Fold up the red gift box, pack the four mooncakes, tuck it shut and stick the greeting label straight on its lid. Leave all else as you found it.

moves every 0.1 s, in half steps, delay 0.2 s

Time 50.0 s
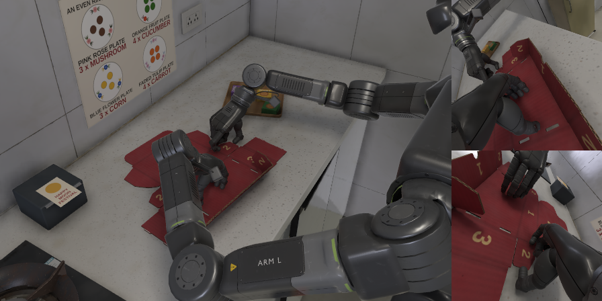C538 R500692502493600495424492436032t515514607i516579607m506543575r490540566l479539559e592650500 L490687451499600501438500421064t515493625i521414625m504414625r487413621l472411609e490650360

R496490496483500519500
R496488496485500517500t501503499 Lm499492502
R496486496485500517500
R496482494485500517500 Lt501497501m499492502
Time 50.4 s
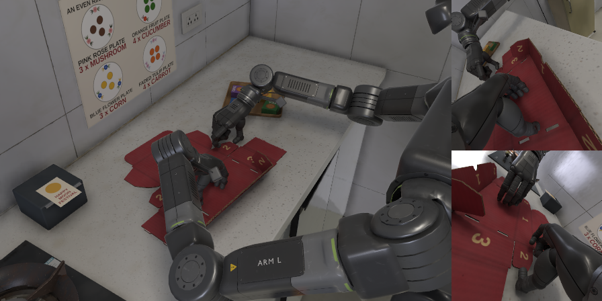C538 R500690502478596481427471438033t515513608i516579607m506543575r490540566l479539559e597655499 L490687451500600501438501421064t515493624i521414625m503414625r487413621l472411609e490650360

R494482494485500517500t501504499
R494484494485500517500
R491480489487500515500t502504498e506506498 Lm499491502
R487474483489500511500
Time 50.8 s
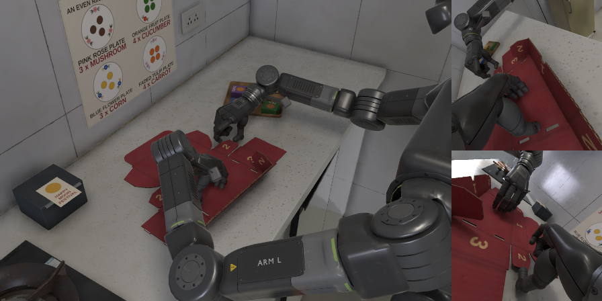C538 R500686502467590473431457442032t515514608i516579607m506543575r490540566l479539559e598657498 L490687451499600501438500421064t515493624i521414625m504414625r487413621l472411609e490650360

R481470475 Lt501497500i500502501
R476474469496500504500
R472482464 Lm500490502
R470492464t501499500
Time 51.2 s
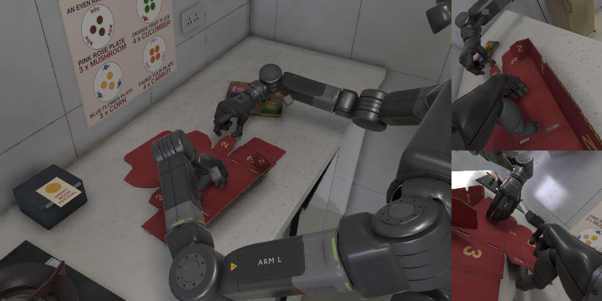C538 R499680500461586468434450445028t516518606i516579607m506543575r490540566l479539559e599657498 L490687451499600501438500421064t515493624i521414625m504414625r487413621l472411609e490650360

R470500464t501497501 Li500502500
R470506464t501496502 Lt502497501
R470514464502498496500t501494502
R468518464507500490500t501493502
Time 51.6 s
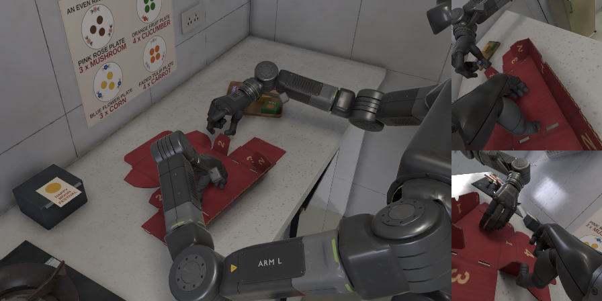C538 R493676494460586468434449445024t516522605i516579607m506543575r490540566l479539559e596657497 L490687451499600501439501421064t515492624i521413626m504413625r487413621l472411609e490650360

R468510466511500489500t500496501 Lt501498500i499503500
R472520466513500485500
R474530470513500483500
R477536475515500483500 Lt501499500
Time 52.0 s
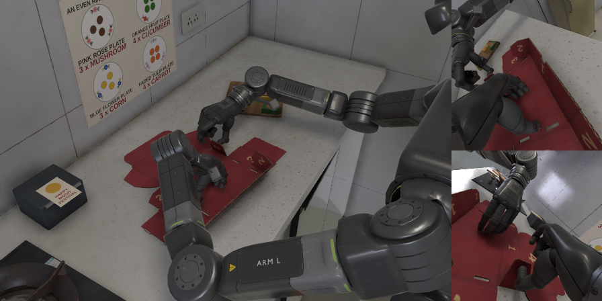C538 R488679487467590472431457442032t517514608i516579607m506543575r490540566l479539559e590655495 L489687451499600501438500421064t515492625i521413626m504413625r487413621l472411609e490650360

R483530483513500487500t500501499 Lm499492502
R490516491 Li499503500
hold
Rt499501499 Li500503500
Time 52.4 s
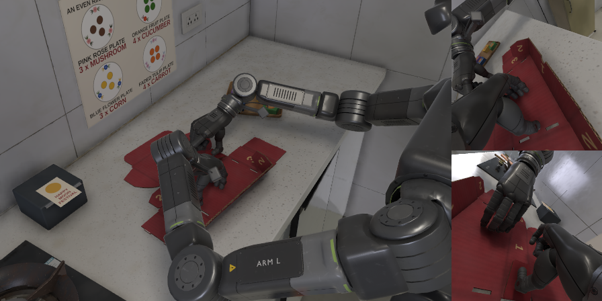C538 R484686483476595480428469438033t516513608i516579607m506543575r490540566l479539559e585654493 L489687451499600501438500421064t515492624i521413626m504413625r487413621l472411609e490650360

R500500502
Lt500499500
hold
hold
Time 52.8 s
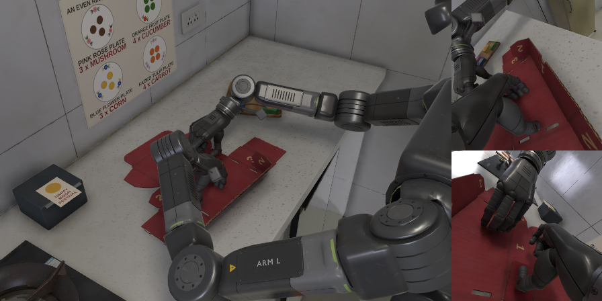C538 R484686482477595481427470438030t516516607i516579607m506543575r490540566l479539559e585654493 L489687451499600501438501421063t515492624i521414625m504414625r487413621l472411609e490650360

Rt500499500
R502502502
hold
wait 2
R505498510502498500500t501505499i501495500 Lt500499500i501502500
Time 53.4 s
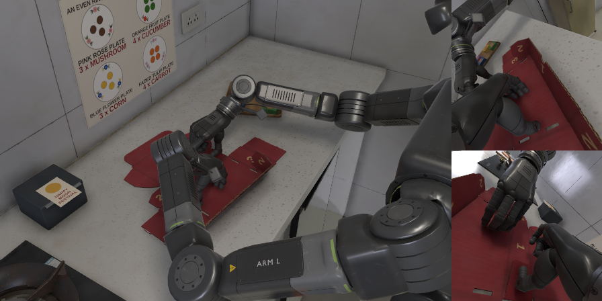C538 R484686483477595481427470438031t516515607i516579607m506543575r490540566l479539559e585654493 L489687451499600501438501421063t515492624i521414625m504414625r487413621l472411609e490650360

R511498519506496502500
R513496525508494504500i501495500 Lm498492502
R515496525508494502500t500503500i500495500
R515496525508494502500t500503500i500495500 Lt499500501i500501500
R513498525508494502500i500495500
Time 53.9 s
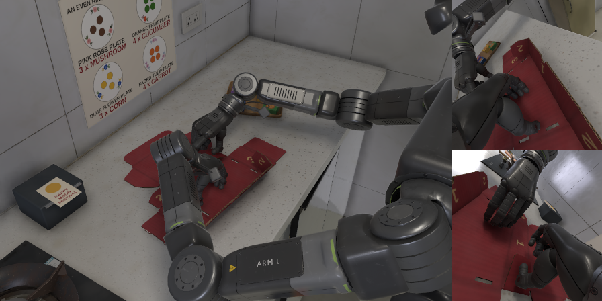C538 R486686486476596484429471435024t517520606i517574608m506543575r490540566l479539559e587654494 L489687451499600501438501421063t515492624i521415625m504413625r487413621l472411609e490650360

R513498525508494504500i501495500
R513496525508494504500t501503500i501495500
R515498523508494502500t501503500i501495500 Li500499500
R513498523506494502500t500504500i500495500
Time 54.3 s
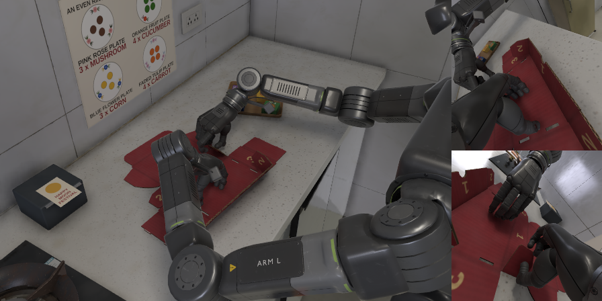C538 R489685491474596488433473431017t517523606i517568608m506543575r490540566l479539559e589653496 L490687451499600501438500421063t515492625i521415625m504414625r487413621l472411609e490650360

R513498525506494502500t500504500i500495500 Lt500500499
R513498523508494502500t500504500i500495500
R509498515t500504500i500501500 Li500499500
R504500506502498500500t500504500 Lm499492502
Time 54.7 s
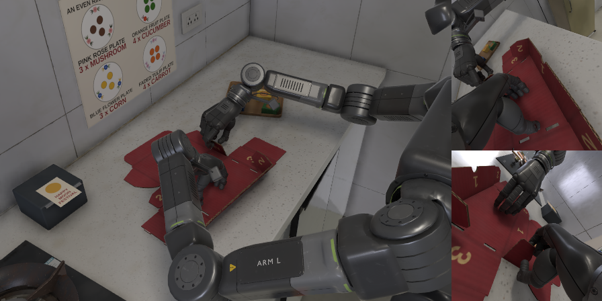C538 R492684496472596492437476426009t517528606i518562608m506543574r490540566l479539559e591651498 L490687451499600501438500421063t515492625i521415625m504414625r487413621l472411609e490650360

Rt500504500i500501499 Li500498500
Rt500504500
hold
Rt500503500 Lt500501500
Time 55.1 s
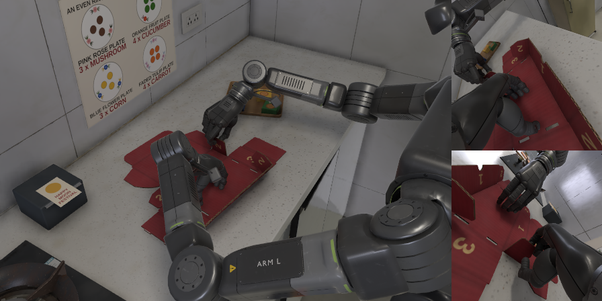C538 R493684498472596494438477425006t517533606i518563608m506543574r490540566l479539559e591651499 L490687451499600501438501421063t515492624i521414625m504413625r487413621l472411609e490650359

Lt500501501
hold
Rt500501500
Rt500501500
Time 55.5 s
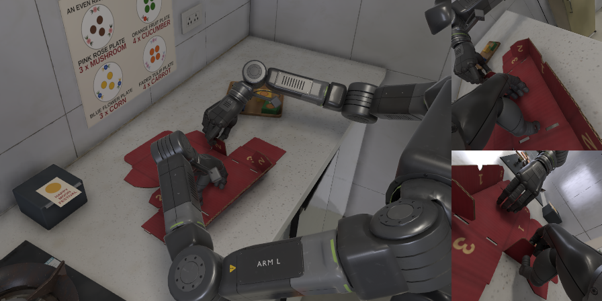C538 R493684498472596494438477425002t517536606i518563608m506543574r490540566l479539559e591651499 L490687451499600501438500421064t515493624i521413625m504414625r487413621l472411609e490650360

Rt500498500
Rt501501498i501495498m500500499r500500499l500500499 Li500501500
Rt502508495i502489495m500500497r500500497l501500498 Lt499501500
Rt502514491i503485491m500500497l501500497
Rt502512493i503487492m500500497r500500497
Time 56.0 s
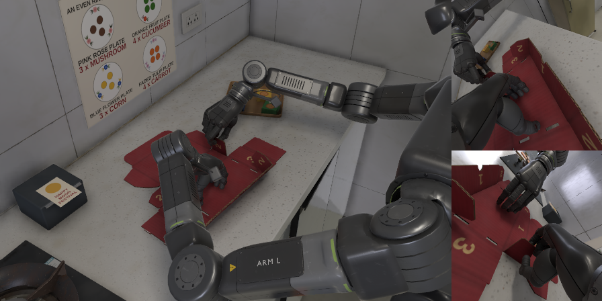C538 R493684498472596494438477425000t518538604i518560607m507543572r490540565l479539558e591651499 L490687451499600501438500421064t515493625i521413625m504414625r487413621l472411609e490650360

Rt501511494i502488494m500500497r500500497l501500497
Rm500500497r500500497
Rm500500497r500500497l500501498 Lm499491502
Rt501513493i499486492m500500497r500500497l500500498
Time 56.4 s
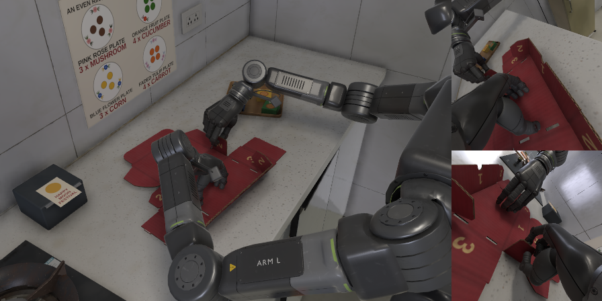C538 R493684498472596494438477425000t519542603i523556606m507543568r490540561l479539555e591651499 L490687451499600501438500421064t515493625i521414625m504414625r487413621l472411609e490650360

Rm500500497l500500498
Lt499501499i499500500
R500500498502498504500m500501498r500501498l500501499
R506494492509498517500e537514510
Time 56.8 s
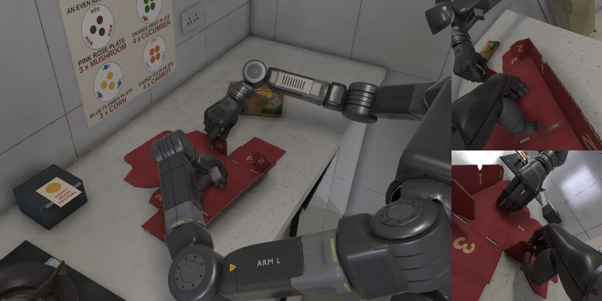C538 R493684498472596494438477425000t518542604i519556607m507543565r491540558l479539553e591651499 L490687451499600501438500421064t515493624i521414625m504414625r487413621l472411609e490650360

R515486485516498529500e561526512 Lt499500500
R523484481520498533500m500501499r499501499l500501499 Li500500501m499491502
R525486477520496531500
R525490475520496531500 Lm499490502
